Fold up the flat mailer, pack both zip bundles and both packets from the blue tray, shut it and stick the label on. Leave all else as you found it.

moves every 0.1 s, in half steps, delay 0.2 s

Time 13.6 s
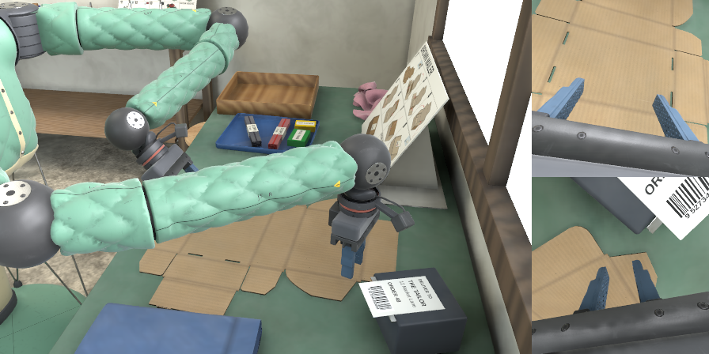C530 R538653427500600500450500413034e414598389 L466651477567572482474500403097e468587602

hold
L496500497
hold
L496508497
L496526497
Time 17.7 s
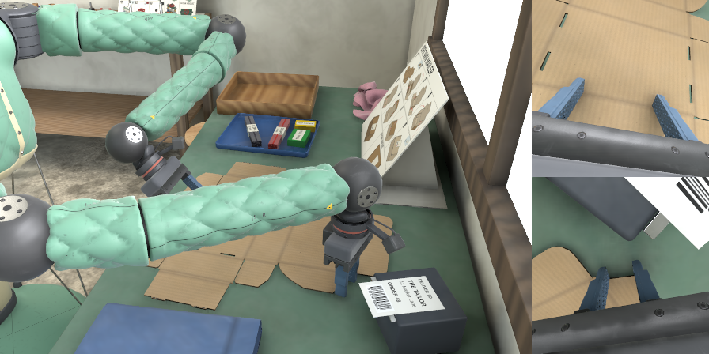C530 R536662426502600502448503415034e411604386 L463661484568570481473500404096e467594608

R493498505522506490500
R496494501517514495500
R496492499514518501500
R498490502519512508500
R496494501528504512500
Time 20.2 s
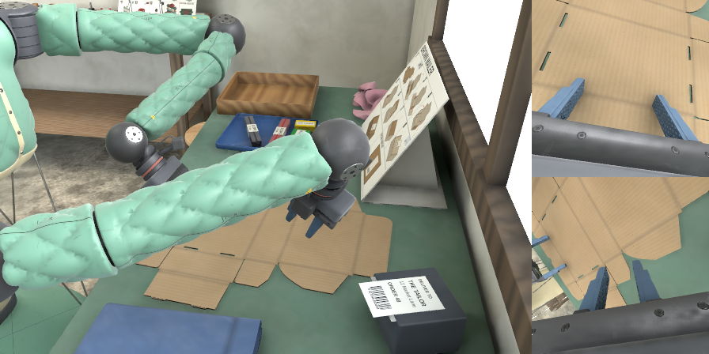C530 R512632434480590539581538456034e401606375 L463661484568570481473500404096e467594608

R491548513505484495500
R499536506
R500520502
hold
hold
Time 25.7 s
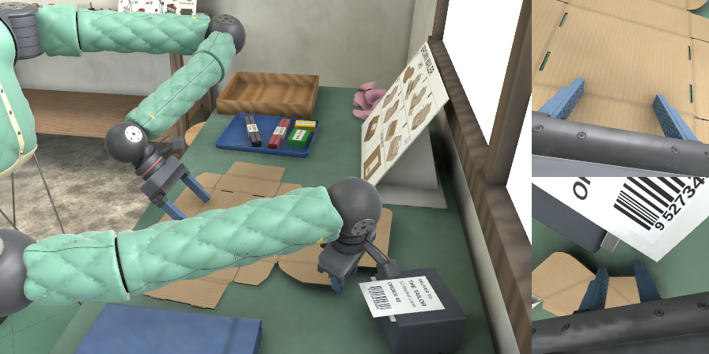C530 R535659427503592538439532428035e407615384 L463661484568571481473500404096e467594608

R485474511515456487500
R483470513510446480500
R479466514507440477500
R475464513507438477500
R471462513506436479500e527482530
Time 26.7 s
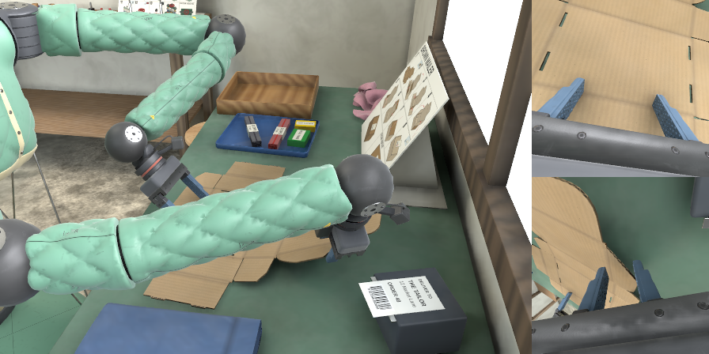C530 R526642431486588546532548418036e408611384 L463661484568571481473500404096e467594608

R451464511506436479500
R447464512507438477497
R443466511509440475500e493486486
R443474511509442477500e488472479
R456506516508452481485
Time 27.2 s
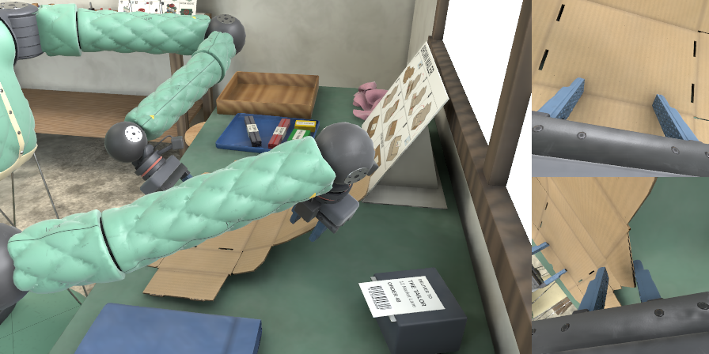C530 R514633434480589540577539450035e403609378 L463661484568571481473500404096e467594608

R476538520506468489467
R491550516505482495500
R500538508
R499520506
hold
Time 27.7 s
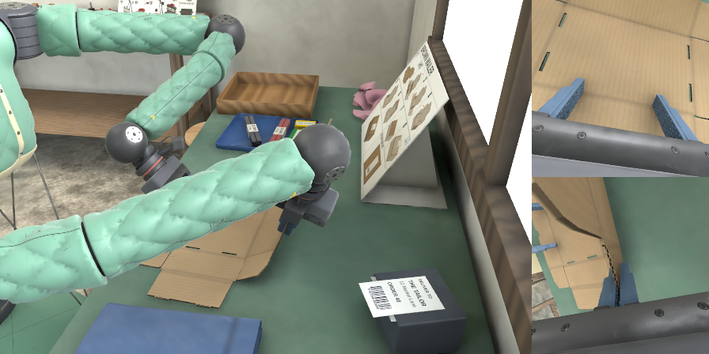C530 R509639436479590538591533474002e400610375 L463661484568571482474500403097e467594608

hold
hold
R482486507499496494500
R470468508497494485500
R455456511496494481500
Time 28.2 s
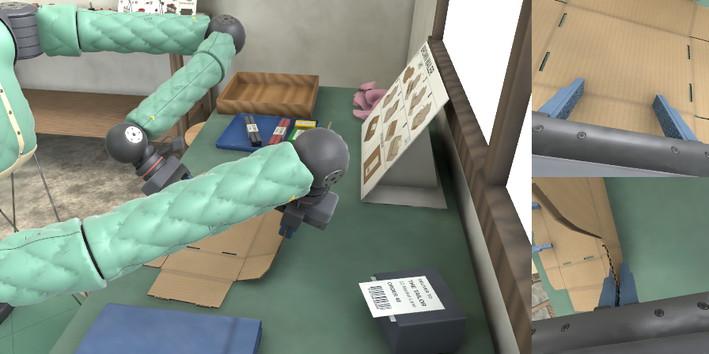C530 R508639437482591538592529473002e399610373 L463661484569570482474500403097e467594608

R444456513496496481500e476492475
R436464516495498483500
R431470517495498483500
R427482518495498485500
R427492518496498489500
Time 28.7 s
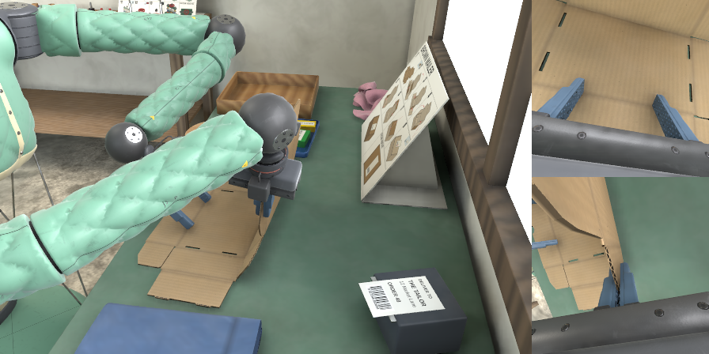C530 R495629440501595533596508474002e386608362 L463661484569570482474500403097e467594608

R427508520497498493500
R427520520498498498500
R438528516500498500500e483516493
R453530513500498500500
R472522509
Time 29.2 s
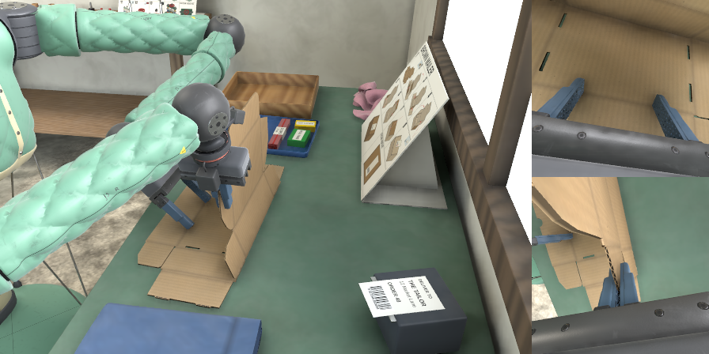C530 R479630444511595530596497474002e374611354 L463661484569570482474500403097e467594608

R489512504501498506510
R515496497503500515506
R538486491505500524520
R559480479508500532500
R568482465511498539526
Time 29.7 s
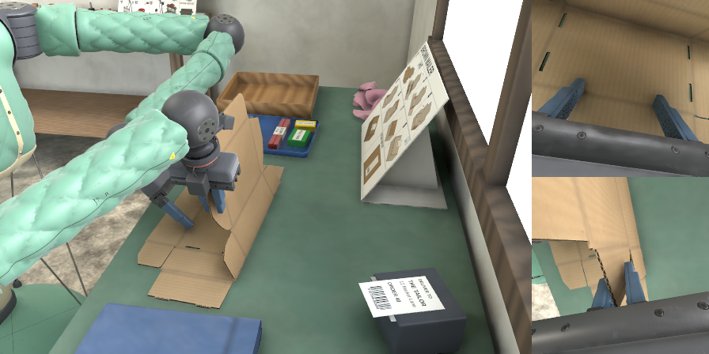C530 R480631444506595531597502474009e376611355 L463661484569570482474500403097e467594608

R557488438511500539500
R533496419507500528510
R496502418498500508500e504492501
R469510433490498490503e472498478
R456514467484498476500e461502472
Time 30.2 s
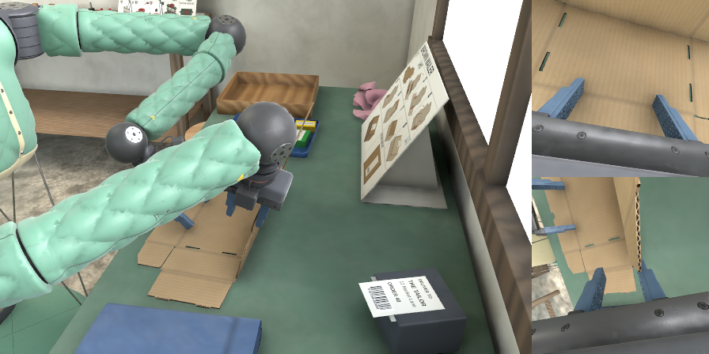C530 R490630429482591536593528476043e384608360 L463661484569571482474500403097e467594607

R458514496483498474500
R474508507489500482500
hold
hold
hold
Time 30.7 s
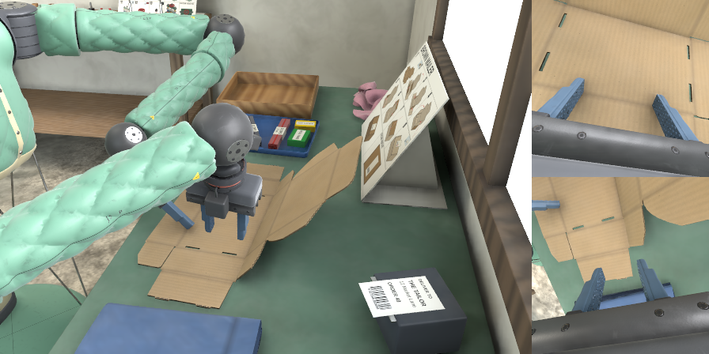C530 R483632426497596527596510475046e374607353 L463661484569570482474500403097e467594608

hold
hold
R498506520496500499500
R499514545492500498500
R500522573488498498500
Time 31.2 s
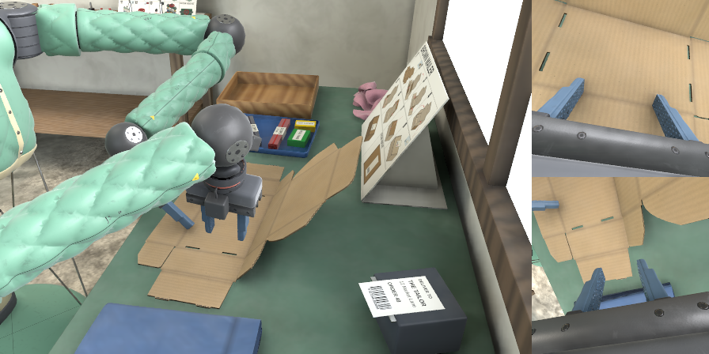C530 R483632427497597526596510474046e375607354 L463661484569570482474500403097e467594608

R500526590486498497500 L496516499501500506485
R500528600484498497500e574506558 L490500500504500513500
R500530604484500497500 L479484502506498522471
R498526602484500497500 L460474508509498536500
R496526599484500497500 L441470511511496549482e496490518
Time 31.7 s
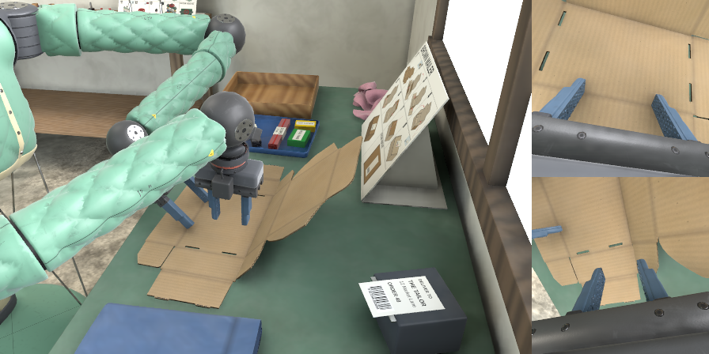C530 R484639450498599513597505474046e388609363 L462661485563576484475500403072e467593608

R495534595484498497500 L430476514513496560500e496494522
R497546585486498497500 L424480515515496566487e496502520
R499566555492500498500 L425486516515494568500
R499578524496500499500 L432496513514494562500
R499574504 L454524507510498541500
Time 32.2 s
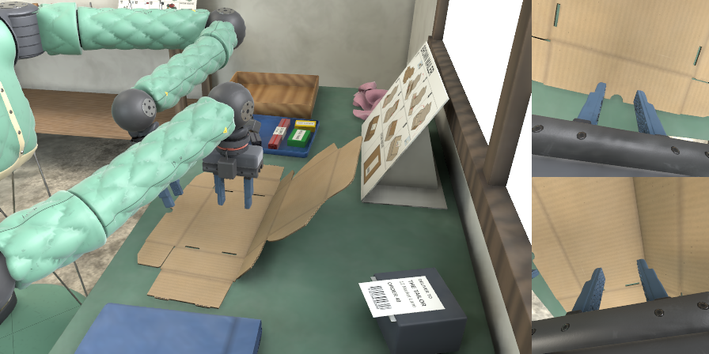C530 R484650472500600501597500475046e401612376 L446655489519598495479500402041e467591610

R498560502 L477550502
R498548502 L492554500501500504500
R498538500 L498540500
R498524500 L500522500
hold
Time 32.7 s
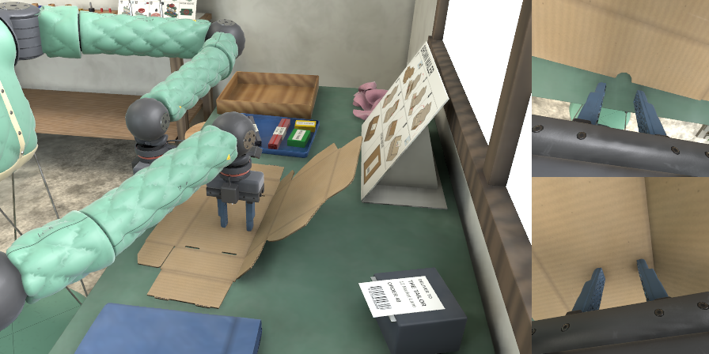C530 R484663473500600500597500475046e400618377 L440664490500600500480500402041e466599611

hold
L507508497
L511506494e499504506
L516504493
L518502491
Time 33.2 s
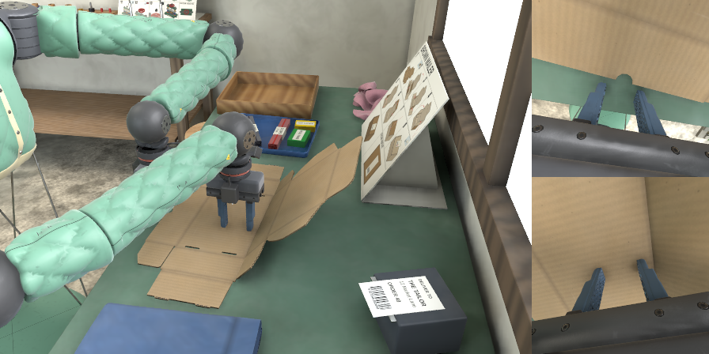C530 R484663473500600500597500475046e400619378 L440664490500600500480500402040e466599611

hold
hold
L507496497496498499500
L507488497490498500500
L505488497482498500500
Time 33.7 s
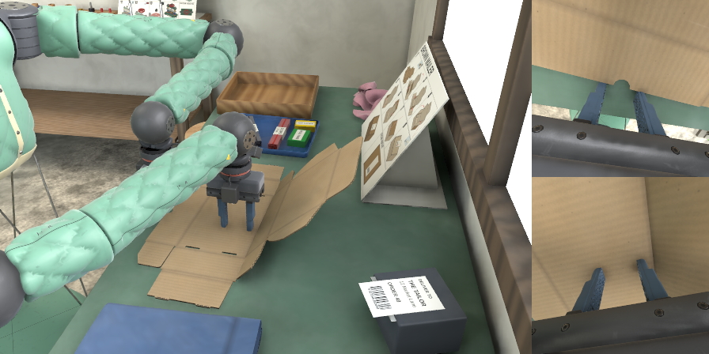C530 R484663473500600500597500475046e400619378 L442664490499600499479499402040e466598611

L505490497477500502500
L507490497482506500500
L509482496490512500500
L515466495501510496500
L524452491510502492500
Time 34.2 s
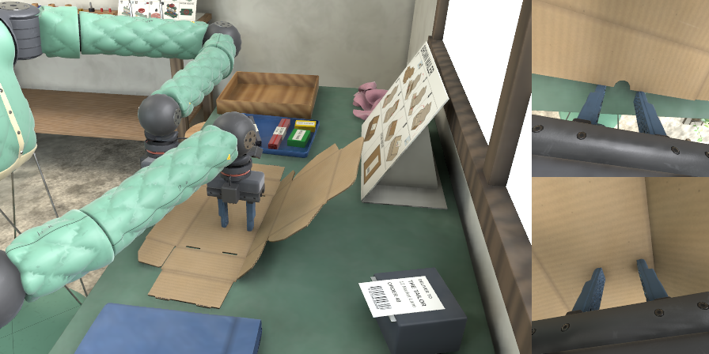C530 R485663473500600500597500475046e400619378 L443661489495599486475485404041e464601619

L546448485516498483500e513452464
R494524499500500500500 L564454478518496473500e515444454
L574472476508496461500e510456471
L571494480497498454500
L562506486489500451500
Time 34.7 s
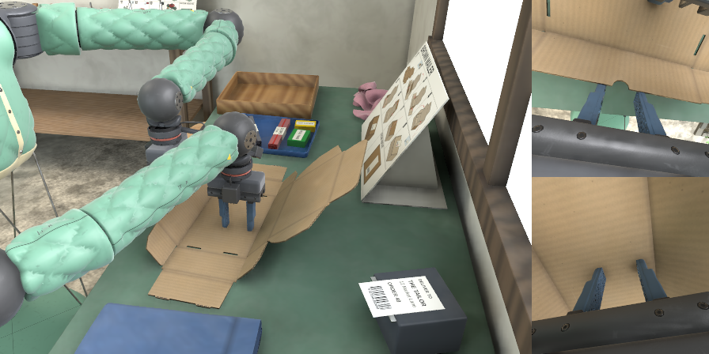C530 R485663473500600500597500475044e400619378 L453651486511599496475499403040e467589611

L554512486489498453500
L547518487490498457500
L539522487493500466500
L524518491494500478500
Le499506506
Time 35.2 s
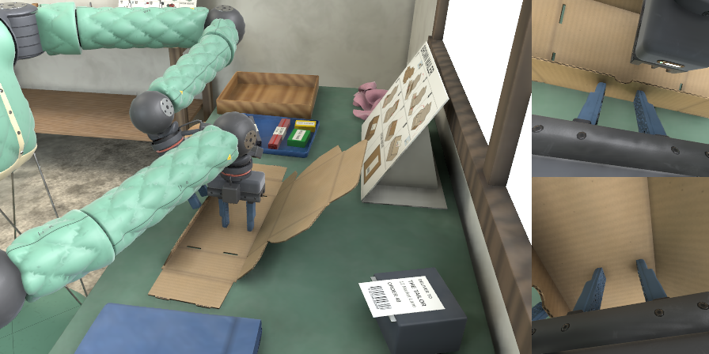C530 R485663473500600500597500475044e400619378 L467654483546588488475500403041e467589610

L500502498
hold
hold
L476488505504500513500
L452476515507500528485
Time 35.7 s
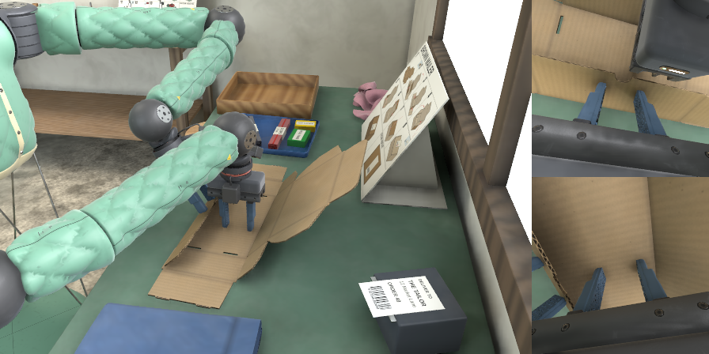C530 R485663473500600500597500475044e400619378 L468655483549586487475500403041e467589610

L431470537502504543500
L424474562494506552475
L442488586486506550500e456532638
L466502599484504542494e443534652
Re507512514 L492516602484504529500e433536650
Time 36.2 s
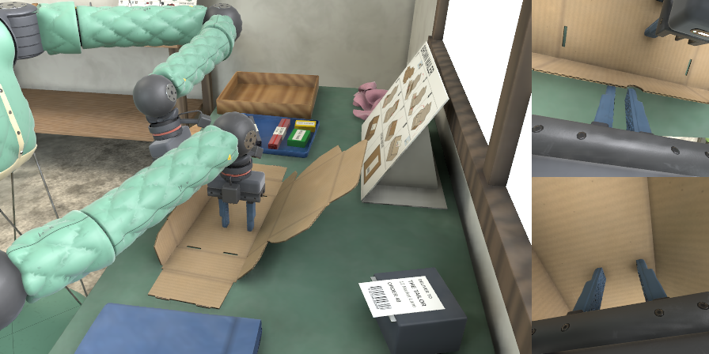C530 R485663473500600500597500475044e400619378 L454650495516597484473488404016e463590627

L506524601485502522497e427538640
L513524598486502518500e423530629
L515526597486500518495e421526617
L513520578489500514500
L509516557492500511500
